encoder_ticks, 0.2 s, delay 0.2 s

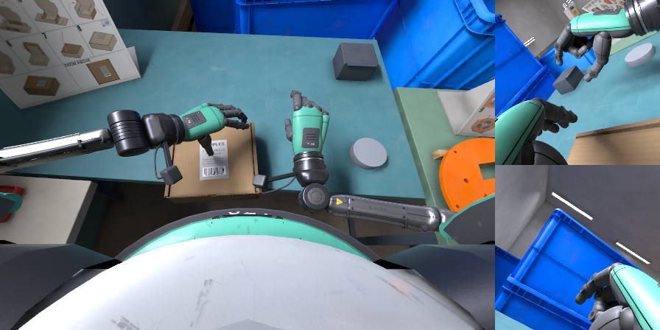R joints 21 54 -77 133 -71 -79 103, 393 -105 168, 86 6 -51, 51 -6 86, 33, tips 15 13 125, 15 80 125, 7 44 74, -10 40 66, -22 39 60. L joints 45 71 -75 136 35 -23 25, 342 52 118, 19 -31 -93, -51 78 -37, 96, tips 15 12 123, 21 -105 125, 4 -107 125, -12 -107 121, -28 -105 102. Torso joints 303. Base. Head 0 63. Camera 90 0 534, 39 0 -92, 0 -100 0
2288,2659,1167,3565,1244,1155,3220,33,15,13,125,15,80,125,7,44,74,-10,40,66,-22,39,60,2558,2852,1190,3600,2445,1790,2332,96,15,12,123,21,-105,125,4,-107,125,-12,-107,121,-28,-105,102,303,0,0,2048,2049,2766

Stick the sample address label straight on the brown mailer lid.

2288,2659,1167,3565,1244,1155,3220,33,15,14,124,15,80,125,7,44,73,-10,40,66,-22,39,60,2524,2836,1196,3590,2394,1791,2355,96,15,12,123,21,-106,124,4,-107,125,-12,-106,121,-29,-105,102,303,0,0,2048,2049,2765
